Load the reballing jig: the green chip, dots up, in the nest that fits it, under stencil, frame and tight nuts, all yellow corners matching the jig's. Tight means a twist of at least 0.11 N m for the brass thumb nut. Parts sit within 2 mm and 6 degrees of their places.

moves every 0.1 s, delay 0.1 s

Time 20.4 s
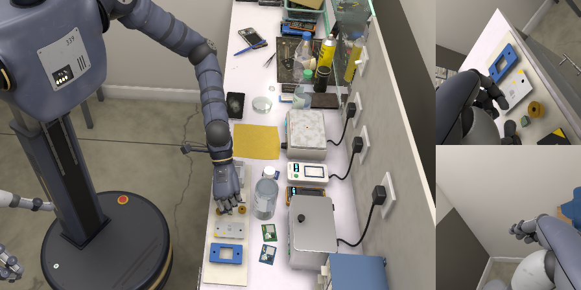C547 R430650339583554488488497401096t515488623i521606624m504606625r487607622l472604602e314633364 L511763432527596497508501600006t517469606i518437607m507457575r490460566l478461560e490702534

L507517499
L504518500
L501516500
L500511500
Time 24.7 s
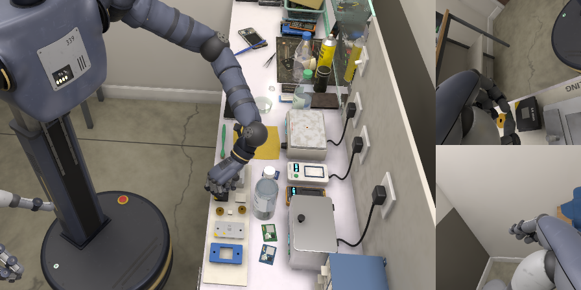C547 R430650339583554488488497401096t515488623i521606624m504606625r487607622l472604602e314633364 L506766444506596472597500523002t517467606i518442608m507457571r490460563l479461557e500692527

L499507504501517500500
L499507502501510500500
L499505501
hold
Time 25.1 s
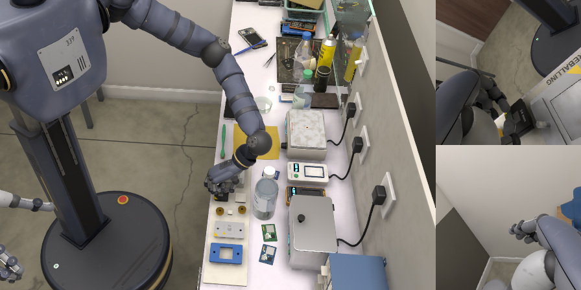C547 R430650339583554488488497401096t515488623i521606624m504606625r487607622l472604602e314633364 L505769446499596472600500496002t517467606i518442608m507457571r490460563l479461557e501692520

L500500500500500500500
hold
hold
L500502500500498500500
L501503500500497500500
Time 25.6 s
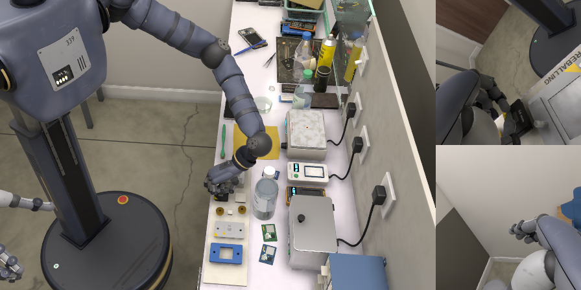C547 R430650339583554488488497401096t515488623i521606624m504606625r487607622l472604602e314633364 L505769446498596472600500495002t517467606i518442608m507457571r490460563l479461557e501692519

L501504500500497500500
hold
L499501500
hold
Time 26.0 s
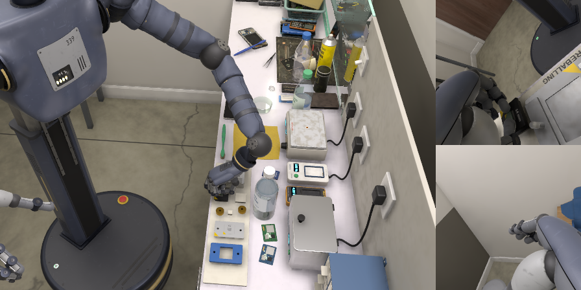C547 R430650339583554488488497401096t515488623i521606624m504606625r487607622l472604602e314633364 L505770446499596472600500499002t517467606i518442608m507457571r490460563l479461557e500693519

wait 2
L500501500500502500500
L500501500500504500500
L500501500
L500502500
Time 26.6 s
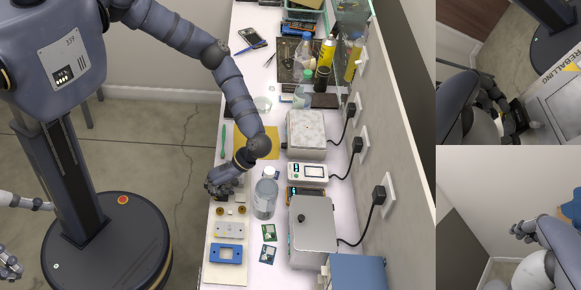C547 R430650339583554488488497401096t515488623i521606624m504606625r487607622l472604602e314633364 L505771446498596472600500496002t517467606i518442608m507457571r490460563l479461557e500693519

hold
hold
Lt500499500i500501500
Lt501500500i500501500
Lt500502500i500498500
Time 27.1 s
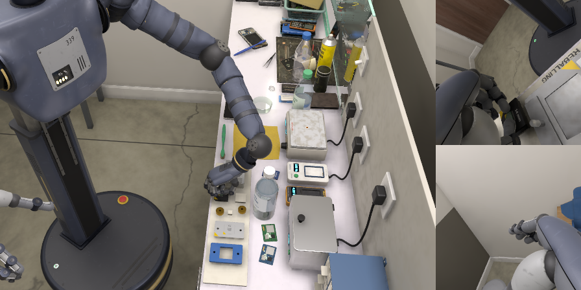C547 R430650339583554488488497401096t515488623i521606624m504606625r487607622l472604602e314633364 L505771446498596472600500495003t517467606i518442607m507457571r490460563l479461557e500693518

hold
hold
hold
L500500500
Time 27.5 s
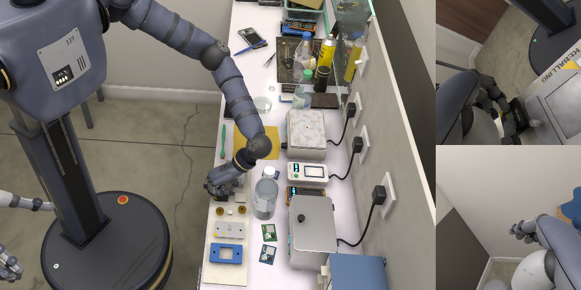C547 R430650339583554488488497401096t515488623i521606624m504606625r487607622l472604602e314633364 L505771446498596472600500495004t517468606i519441607m507457571r490460563l479461557e500693518

L500497500t500501501i499498501
L500494500503500500500
L501491499508500499500t500499500m500500501r500500501l500500501
L500487498511500499500i500499500m500500502r500500502l500500502
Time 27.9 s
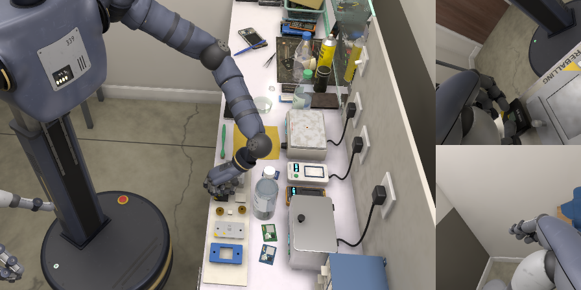C547 R430650339583554488488497401096t515488623i521606624m504606625r487607622l472604602e314633364 L505770446498597474600501495006t517469607i518439608m507457571r490460563l479461557e501692518

L500481498511500499500
L499479499509500499500m499500502r500500502
L500479499l500500501
L500484500
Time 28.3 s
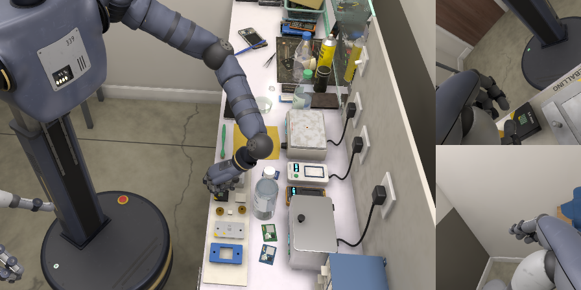C547 R430650339583554488488497401096t515488623i521606624m504606625r487607622l472604602e314633364 L505763445500599489600500495005t517468607i518438608m507457573r490460565l478461558e503688514

hold
Lm500500501
L500500500
hold
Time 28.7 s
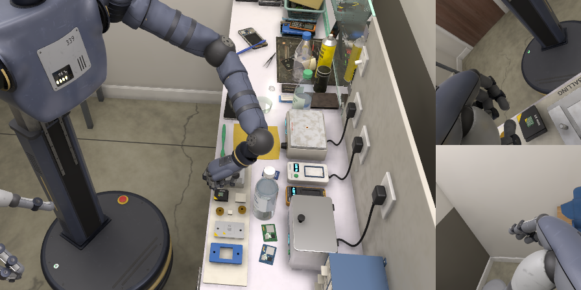C547 R430650339583554488488497401096t515488623i521606624m504606625r487607622l472604602e314633364 L505759446500599490600500495005t517468607i518438608m506457574r490460566l478461559e504687515

Lt500501501i499499502
Lt501508509i498490511
Lt501523517i497474517
Lt501535515i497466512
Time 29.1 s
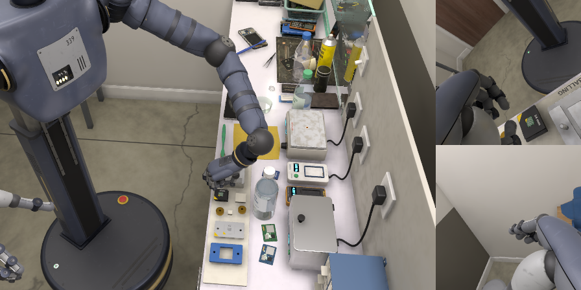C547 R430650339583554488488497401096t515488623i521606624m504606625r487607622l472604602e314633364 L505758446500599490600500495010t517470610i517435613m506457574r490460566l478461559e504687515

Lt499532507i500472504
Lt498520500
Lt497509498i501493498
Lt498504499i500497499
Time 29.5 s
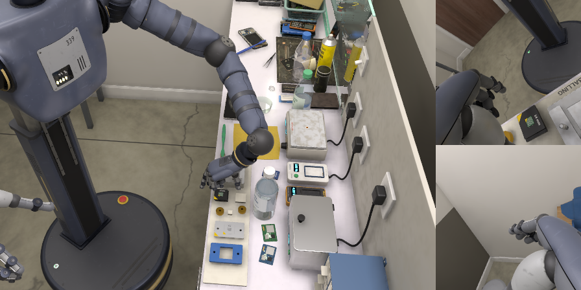C547 R430650339583554488488497401096t515488623i521606624m504606625r487607622l472604602e314633364 L505759446500599490600500495066t517508624i515397625m506457574r490460566l478461559e504687515

hold
hold
L500499500501493500500t500491501i500505501e502497503
L500499500503485501500t500489501i500511501
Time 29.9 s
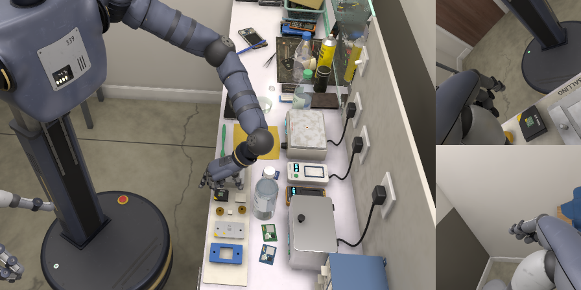C547 R430650339583554488488497401096t515488623i521606624m504606625r487607622l472604602e314633364 L505759446500599490600500495071t515512623i515395624m506457574r490460566l478461559e504687515

L500498500504477501500t500488501i500512501
L500498500505470501500t500488500i500509499
L500498500505466502500t500488500i500510500
L501498500505465503500t500488500i500512500
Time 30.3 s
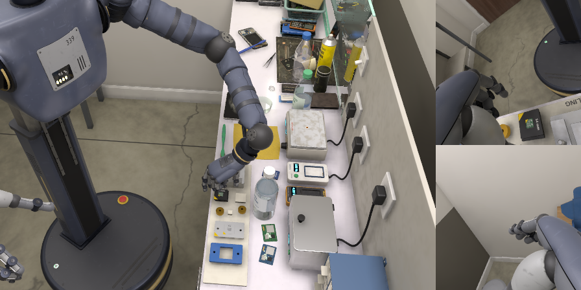C547 R430650339583554488488497401096t515488623i521606624m504606625r487607622l472604602e314633364 L505758446501600496596500527050t515497625i515409625m506457574r490460566l478461559e504687520

L501498500505465503500t500488500i500512500e499497524
L501497500505464504500t500489500i500511500
L501497501504464505500t500491500
L501498501503465505500t500498500i500505500
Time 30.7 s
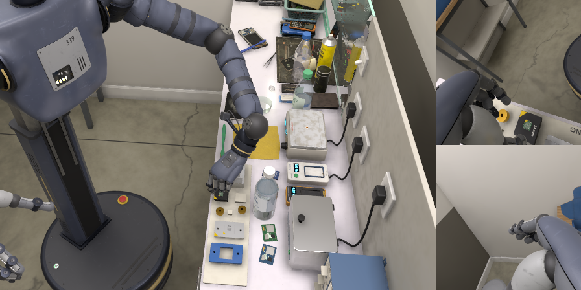C547 R430650339583554488488497401096t515488623i521606624m504606625r487607622l472604602e314633364 L506757446496600503569500572027t515482625i515423625m506457574r490460566l478461559e503686530

L501498501503466505500t500498500i500504500
L501498501502467506500i500504499l501500500
L500498501501473505500t501489498i501511498m500500498r500500499l501500499
L500498501500481503500t500497499i500503499m500499500r500500501l501500500e499495512
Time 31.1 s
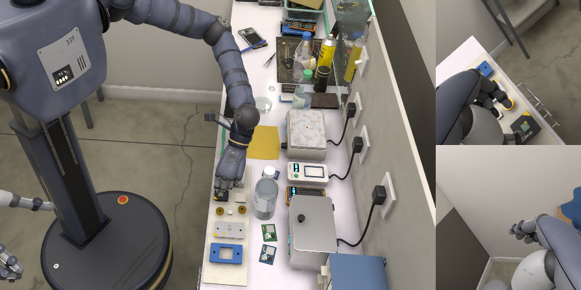C547 R430650339583554488488497401096t515488623i521606624m504606625r487607622l472604602e314633364 L506756446486599503525500597020t515478625i515429625m506457574r490460566l478461559e501685540

L500499501500490502500t500491498i500508498m500499498r500500499l500500499
Lt499504501i499495501m500500501r500500501l500500501
hold
hold
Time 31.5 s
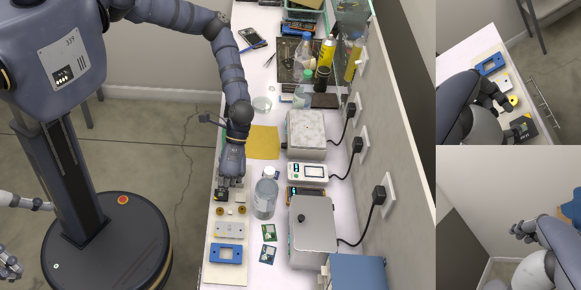C547 R430650339583554488488497401096t515488623i521606624m504606625r487607622l472604602e314633364 L505755446482598501507500600010t515471623i516436624m506456573r490460565l479461559e501684543

L500508500
L500516500
L500520500
L500520500
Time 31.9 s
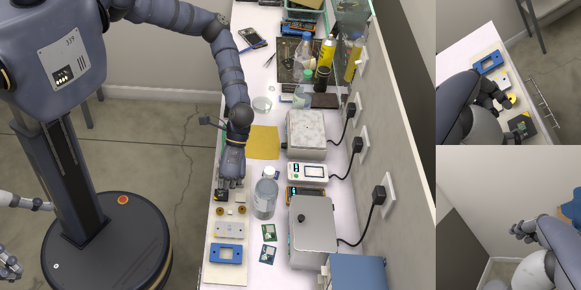C547 R430650339583554488488497401096t515488623i521606624m504606625r487607622l472604602e314633364 L506759446482598501507500600018t515476624i515430625m506457574r490460566l479461560e500686542

L500516500
L500512500
L500507500
L500504500
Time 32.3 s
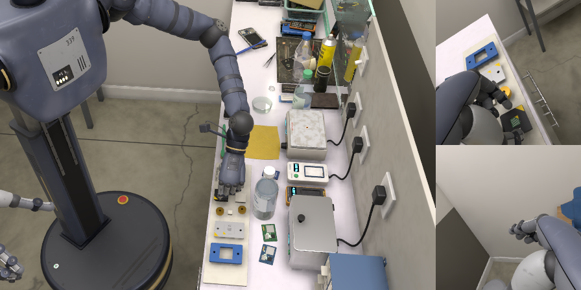C547 R430650339583554488488497401096t515488623i521606624m504606625r487607622l472604602e314633364 L506766446482598501507500600018t515476624i515430625m506457574r490460566l479461560e499689540

L500502500
hold
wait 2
Lt501494500i500504500
Lt500494500
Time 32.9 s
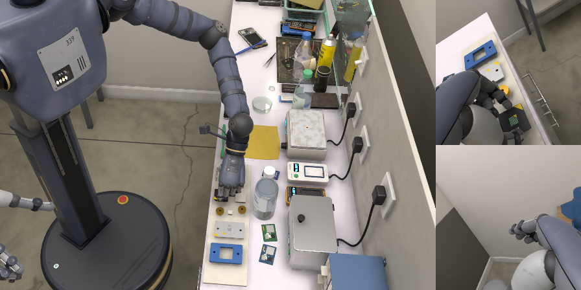C547 R430650339583554488488497401096t515488623i521606624m504606625r487607622l472604602e314633364 L506767446483598501507500600018t515476624i515430625m506457574r490460566l479461560e499690540

Li500504500
Li500505500
Lt500496499i500504499r500500499l500500499
Lt501493498i501507498m500500497r500500497l500500497
hold
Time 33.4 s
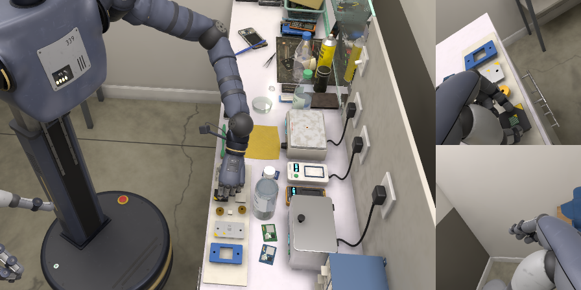C547 R430650339583554488488497401096t515488623i521606624m504606625r487607622l472604602e314633364 L506767446483598501507501600011t515471625i515434626m506457574r490460566l479461559e499690540

L500500500m500500497r500500497l501500497
Lm500500497r500500497
L500499500t500494499i500506499m500500497r500500497l501499498
L500498500t500496499i500504499m500500497l500499498
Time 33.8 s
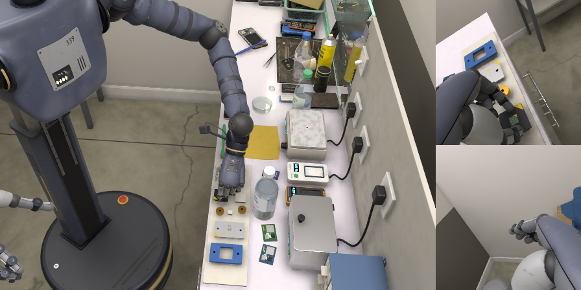C547 R430650339583554488488497401096t515488623i521606624m504606625r487607622l472604602e314633364 L506767446483598501507500600011t515471624i516433625m506457570r490460562l479461556e499690540

L500495500m500499498r500499498
L500492500
L500488500r500499500
L500487500m500500501l500500501
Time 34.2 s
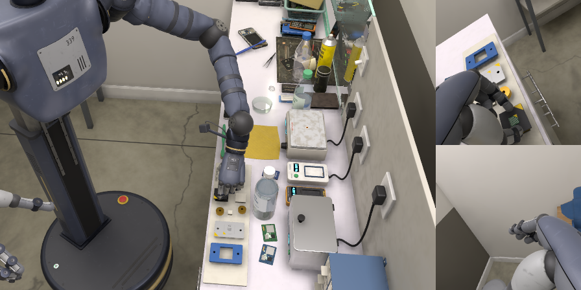C547 R430650339583554488488497401096t515488623i521606624m504606625r487607622l472604602e314633364 L506765446483598501507500600012t515471624i515434625m506456567r490459560l479460554e499689541

hold
L500498500
L500500500
hold
L500498500
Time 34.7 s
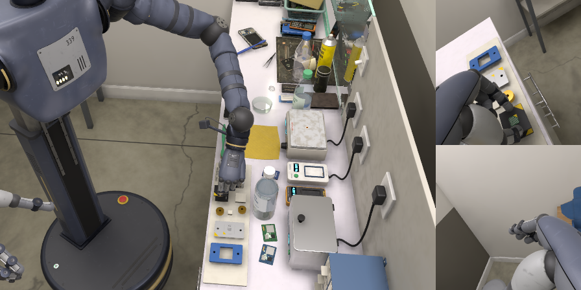C547 R430650339583554488488497401096t515488623i521606624m504606625r487607622l472604602e314633364 L506762446483598501507500600012t515471624i515433625m506456568r490459560l478460555e499687542

L500490501500501500500
L502484503500504500500
L503486505500511500500
L504491507500520501500
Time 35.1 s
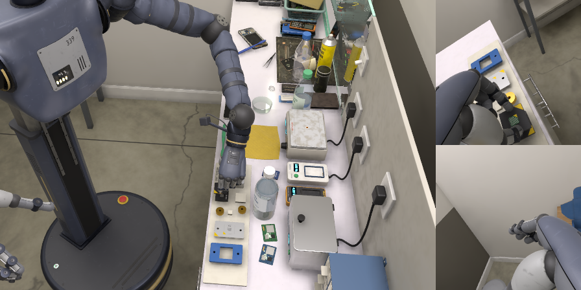C547 R430650339583554488488497401096t515488623i521606624m504606625r487607622l472604602e314633364 L506758447483598501510500600012t515471624i515433625m506456568r490459560l478460555e500686542

L506494510501528502500
L508496512501533502500e508497478
L508497513501535502500
L508498514501535502500
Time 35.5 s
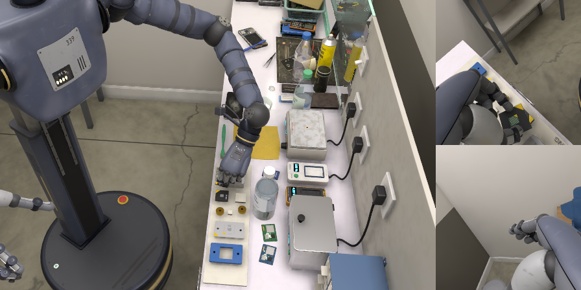C547 R430650339583554488488497401096t515488623i521606624m504606625r487607622l472604602e314633364 L508755451483598508546500589012t515471624i515433625m506456568r490459560l478460555e503685537

L508499515501535502500t500495499i500505499
L508501515502535501500t500494499i501506499m500500499l500500499
L508501515502535501500t500493498r499499499
L507502515503535501500i501507498m500500498r499499498l500500498
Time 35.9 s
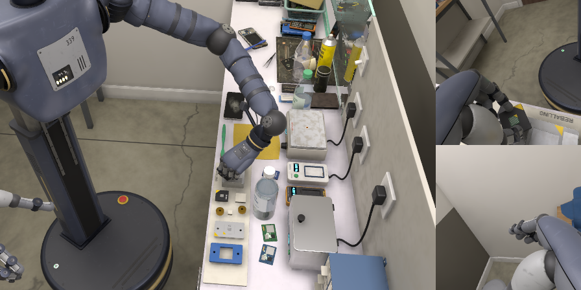C547 R430650339583554488488497401096t515488623i521606624m504606625r487607622l472604602e314633364 L512755458487598517584501554012t515471624i515433625m506456568r490459560l478460555e505684525

L507504515503535500500e503494472
L506506513503532500500m500500498l500499499e502494476
L505508510502525500500r500500499
L503510507501517499500
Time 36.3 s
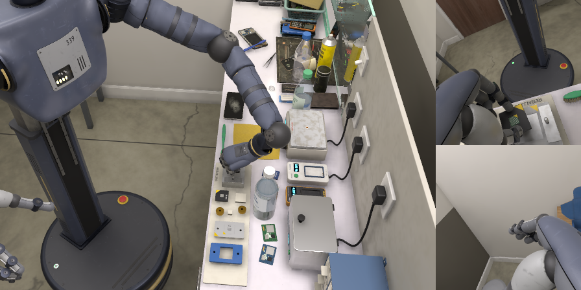C547 R430650339583554488488497401096t515488623i521606624m504606625r487607622l472604602e314633364 L515756464497597524600502507012t515471624i515434625m506456565r490458558l478459553e506682514

L502513504501509499500t501495499i501505499l501500500
L501513502i500504499m500500501r500500501l501501501
L500508500t500496499m500500502
Lr500500502l500501502
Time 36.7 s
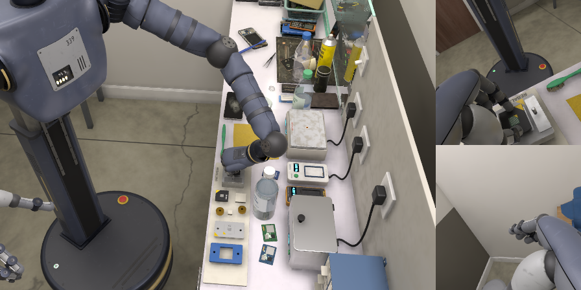C547 R430650339583554488488497401096t515488623i521606624m504606625r487607622l472604602e314634364 L516761466501597525600501491012t515472624i515434625m506456565r490458558l478459553e505684509

Lm500500502
hold
hold
L499501501499499498500
L499502501498499498500
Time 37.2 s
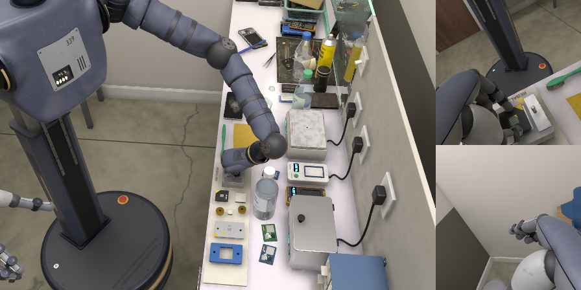C547 R430650339583554488488497401096t515488623i521606624m504606625r487607622l472604602e314634364 L516762466501597525600501491012t515471624i515433625m506456567r490458560l478460555e505684509

L499503501
L500502500
L500502500
L500502500
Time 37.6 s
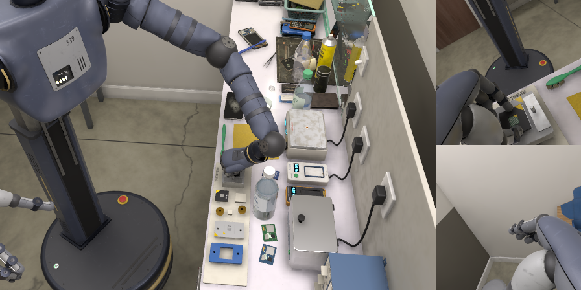C547 R430650339583554488488497401096t515488623i521606624m504606625r487607622l472604602e314634364 L516763466503597524600499492012t515471624i515433625m506456567r490458560l478460555e505685511

L500502500
L500502500500500499500
hold
hold
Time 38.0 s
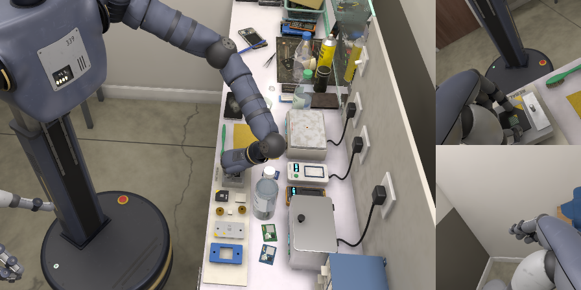C547 R430650339583554488488497401096t515488623i521606624m504606625r487607622l472604602e314633364 L516763466503597524600499492012t515471624i515433625m506456567r490458560l478460555e505685510

L500501500
hold
Lm500500501r500501501l501500500
Lt500499500i500501500m500500502r500500502l501500502
Lt500503500i500498500m500500505r500500502l500500503
Lt500505500i500496500m500500505r500500502l500500503
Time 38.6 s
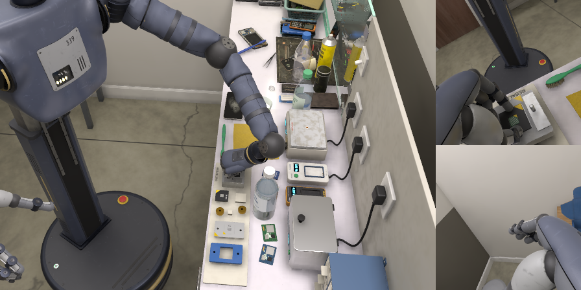C547 R430650339583554488488497401096t515488623i521606624m504606625r487607622l472604602e314633364 L516763466504597524600498492012t515472624i515433625m506456568r490459561l479460555e505685510

Lt500506500m500500505r500500502
Lt500503500i500496500m500500502r500500502l500500501
L500499500m500500501r500500502l501500501
L500497500i500500501
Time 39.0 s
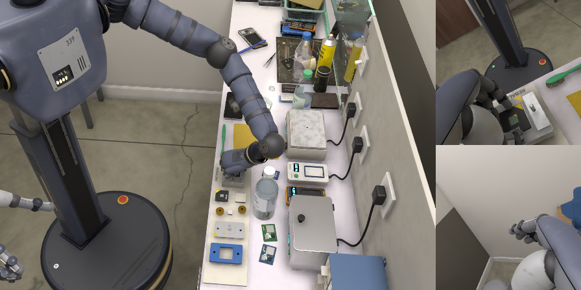C547 R430650339583554488488497401096t515488623i521606624m504606625r487607622l472604602e314634364 L516764466504597524600498492019t515477624i515429625m507457574r490459564l478460558e505685510

L500493500i500501500r500501501
L500488500i500501500r500501501l500501501
L500485500
L500483501
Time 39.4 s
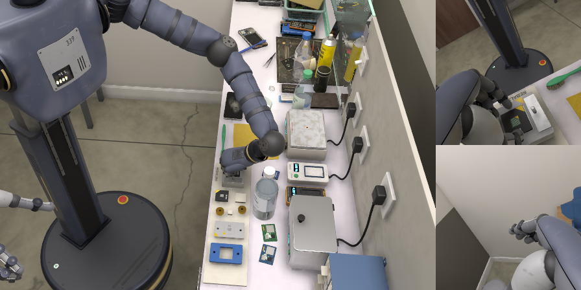C547 R430650339583554488488497401096t515488623i521606624m504606625r487607622l472604602e314634364 L516761466504597524600498492019t515477624i515429625m507457574r490459565l479461559e506684512

L500485501
L500492500
hold
hold
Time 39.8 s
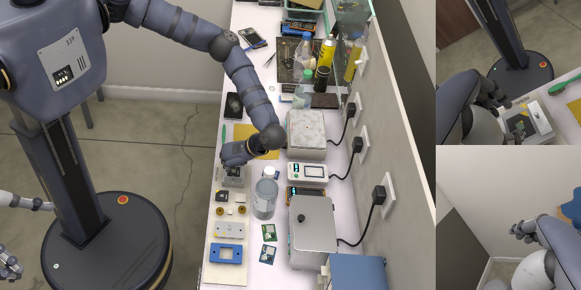C547 R430650339583554488488497401096t515488623i521606624m504606625r487607622l472604602e314634364 L516755466504597524600498492019t515477624i515429625m507457574r490460566l478461560e507682514

L499500494499494496500t501505500i500495500
L498500487498488490500
L496500482495484483500t500504500
L494500479492482478500e503494519
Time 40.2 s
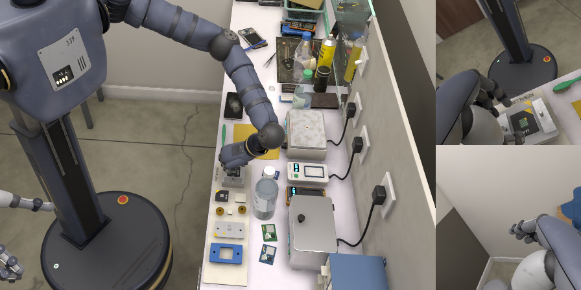C547 R430650339583554488488497401096t515488623i521606624m504606625r487607622l472604602e314634364 L516755464508597523600491500025t515480624i515425625m507457574r490460566l478461560e507681516

L494500477489480475500
L495500476486480474500
L494501475482480476500
L494500472478480479500
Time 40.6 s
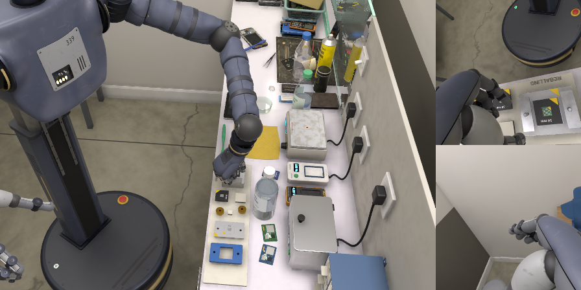C547 R430650339583554488488497401096t515488623i521606624m504606625r487607622l472604602e314633364 L515755454537591516586460531026t515482624i515424625m507457574r490460566l478461560e507680524

L494499469475480486500
L495499467473479494500
L497499466475477505500
L499499467479477515500
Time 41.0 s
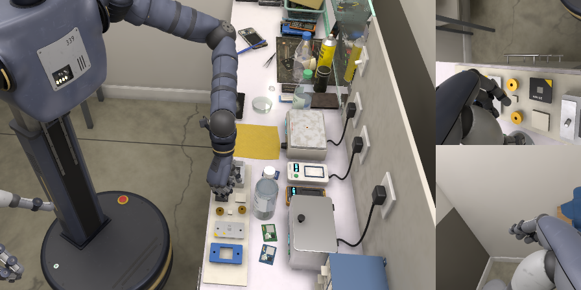C547 R430650339583554488488497401096t515488623i521606624m504606625r487607622l472604602e314633364 L513755440553585501561461569026t515482624i515424625m507457574r490460566l478461560e504685530

L501499468485477521500
L502499470491477525500
L501499472496477526500
L501499474499478524500
